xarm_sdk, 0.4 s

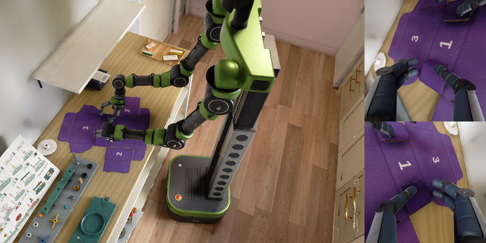R 653 -77 910, 61 35 -71, 79 -27 55, 32, tips 0 -27 146, 12 23 147, -12 23 147. L 653 68 911, 62 -34 -71, -79 -28 -55, 32, tips 0 27 146, 12 -23 146, -12 -23 146. Base. Camera 286 1043 2434, -5 -59 -80, -99 -4 9
right.set_servo_cartesian([653.3, -77.4, 909.7, 142.3, -26.0, 90.1])
right.set_gripper_position(217)
right.move_thumb(0.0, -26.7, 146.0)
right.move_index(11.5, 22.6, 146.7)
right.move_middle(-11.5, 22.6, 146.7)
left.set_servo_cartesian([653.5, 67.6, 910.5, -142.1, -26.1, -89.6])
left.set_gripper_position(217)
left.move_thumb(0.0, 26.7, 146.1)
left.move_index(11.5, -22.5, 146.5)
left.move_middle(-11.5, -22.5, 146.5)
base.move(0.0, 0.0, 0.0)

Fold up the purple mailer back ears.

right.set_servo_cartesian([583.3, -129.3, 941.3, 142.3, -16.4, 90.1])
right.set_gripper_position(203)
right.move_thumb(0.0, -24.6, 146.1)
right.move_index(11.5, 22.9, 146.8)
right.move_middle(-11.5, 22.9, 146.8)
left.set_servo_cartesian([582.6, 118.1, 941.6, -142.0, -16.4, -89.7])
left.set_gripper_position(204)
left.move_thumb(0.0, 24.4, 146.0)
left.move_index(11.5, -22.9, 146.3)
left.move_middle(-11.5, -22.9, 146.3)
base.move(0.1, 0.0, 0.0)
